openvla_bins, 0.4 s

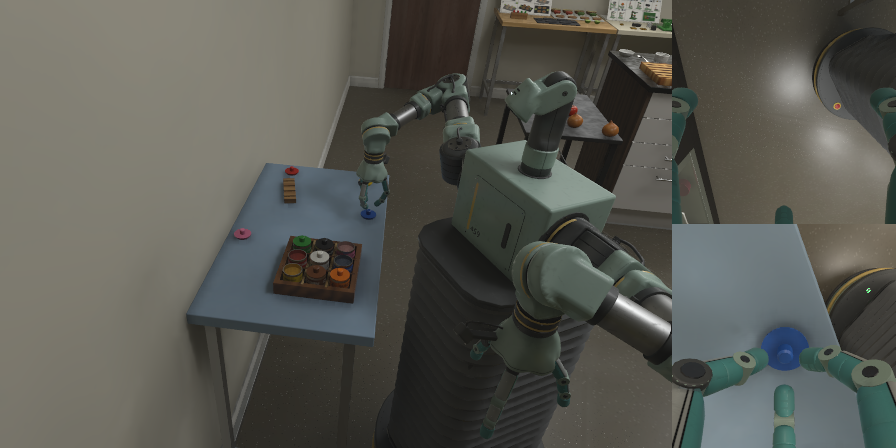R 107 -71 1618, -4 83 56, 47 51 -72, 30, tips 0 -23 146, 20 11 146, -20 12 146. L 266 259 779, -4 82 57, -39 -53 75, 142, tips 0 82 147, 71 -41 147, -71 -41 147. Base. Camera 908, 4 -82 -57

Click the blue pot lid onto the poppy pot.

128 139 135 128 128 128 55 128 128 128 128 128 128 128 128 128 128 128 128 128 128 128 255 128 128 128 128 128 128 128 128 128 128 128 128
